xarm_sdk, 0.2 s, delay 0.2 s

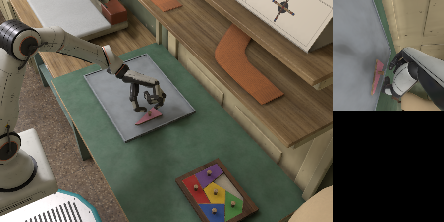R 637 23 852, -10 -66 -74, 99 -16 1, 15, tips 24 40 154, 24 93 156, 9 61 105, -14 57 94, -31 55 84. Camera 197 -930 1980, 32 60 -73, 88 -47 0
arm.set_servo_cartesian([636.7, 22.6, 852.3, 179.5, 42.1, 80.6])
arm.set_gripper_position(96)
arm.move_thumb(24.0, 40.4, 154.3)
arm.move_index(24.4, 92.8, 156.3)
arm.move_middle(9.2, 61.3, 105.0)
arm.move_ring(-13.7, 57.2, 93.7)
arm.move_little(-30.5, 55.2, 84.3)

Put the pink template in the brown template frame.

arm.set_servo_cartesian([636.3, 23.0, 835.4, 179.5, 42.1, 80.6])
arm.set_gripper_position(95)
arm.move_thumb(23.9, 40.0, 154.3)
arm.move_index(24.5, 92.5, 156.1)
arm.move_middle(9.2, 61.4, 105.2)
arm.move_ring(-13.7, 57.3, 93.9)
arm.move_little(-30.2, 55.2, 84.3)
